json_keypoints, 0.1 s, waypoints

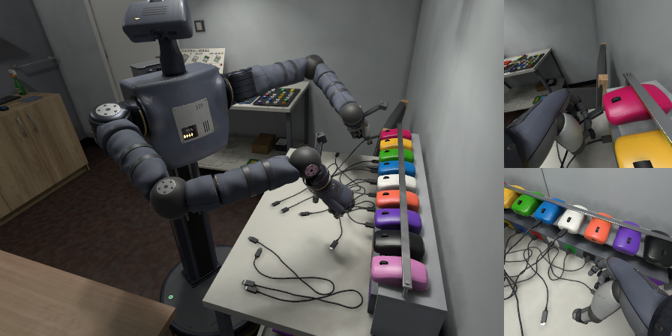R 530 166 122, -42 25 -87, 82 52 -25, 50, tips 15 2 124, 15 91 125, 6 43 74, -10 40 66, -21 39 59. L 386 584 114, 27 33 -90, 68 -73 -6, 0, tips 18 -39 105, 19 -51 107, 7 -44 63, -10 -41 57, -22 -41 51. Base. Camera 947 -409 672, -69 51 -51, 63 77 -8
{"right": {"points": [581.1, 136.9, 226.5, 501.9, 148.3, 130.5, 558.9, 184.6, 113.1], "thumb": [15.2, 2.3, 124.4], "index": [15.4, 90.8, 125.1], "middle": [6.0, 43.4, 74.4], "ring": [-10.1, 40.3, 66.2], "little": [-21.0, 38.8, 59.3]}, "left": {"points": [352.9, 544.3, 222.2, 392.6, 576.2, 113.1, 379.1, 590.9, 114.3], "thumb": [18.1, -38.9, 104.9], "index": [19.4, -50.6, 106.6], "middle": [6.9, -44.4, 63.2], "ring": [-10.1, -41.1, 56.9], "little": [-21.5, -40.6, 51.3]}, "base": [0.0, 0.0, 0.000]}

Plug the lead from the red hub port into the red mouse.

{"right": {"points": [580.8, 137.0, 226.3, 501.9, 148.6, 130.2, 558.5, 184.5, 113.0], "thumb": [15.0, 2.6, 124.5], "index": [15.5, 90.4, 125.1], "middle": [6.0, 43.4, 74.5], "ring": [-10.2, 40.4, 66.8], "little": [-20.7, 38.8, 59.4]}, "left": {"points": [353.7, 550.0, 226.8, 391.2, 577.6, 115.7, 377.5, 593.5, 117.0], "thumb": [19.6, -54.7, 95.3], "index": [23.0, -35.8, 96.1], "middle": [6.9, -44.6, 63.2], "ring": [-10.5, -41.4, 56.6], "little": [-21.4, -41.3, 50.7]}, "base": [-0.1, 0.0, 0.000]}
